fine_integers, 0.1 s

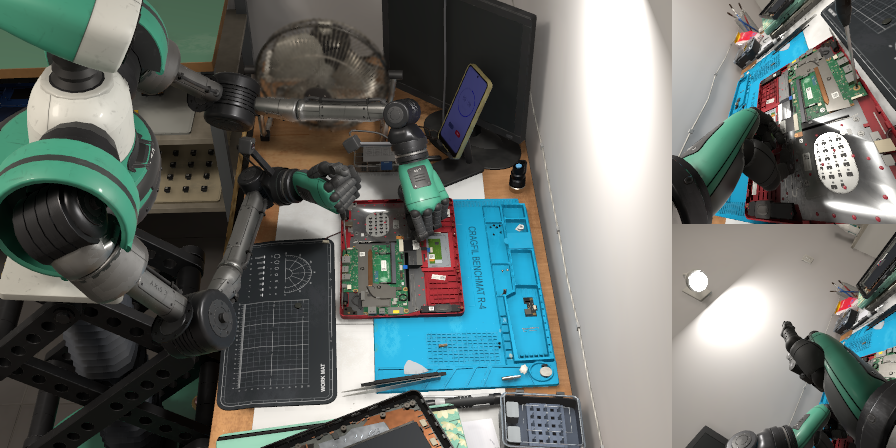R 466 80 214, 91 25 33, 22 -97 11, 0, tips 54 100 77, 23 46 56, 5 44 53, -12 42 47, -29 40 45. L 547 111 10, 1 -1 -100, -26 96 -2, 1, tips 18 -35 107, 18 -59 108, 6 -43 74, -10 -40 66, -22 -39 60. Base. Camera 439 -1183 1246, -2 73 -68, 100 -3 -6
46552,7969,21366,-17128,-3341,-24653,0,5374,9972,7749,2298,4619,5625,488,4435,5291,-1244,4189,4735,-2870,4033,4540,54719,11128,956,-4149,31068,-242,88,1771,-3519,10654,1823,-5881,10767,628,-4333,7431,-995,-4003,6588,-2163,-3857,5958,0,0,0

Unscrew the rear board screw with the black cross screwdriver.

46672,7961,21740,-17114,-3323,-24719,0,5461,9962,7734,2311,4758,5512,484,4710,5193,-1255,4327,4707,-2878,4159,4379,54646,11180,324,-4146,31134,-52,131,1777,-3503,10594,1732,-6064,10919,622,-4332,7440,-1004,-4015,6575,-2141,-3855,5963,-19,-6,0
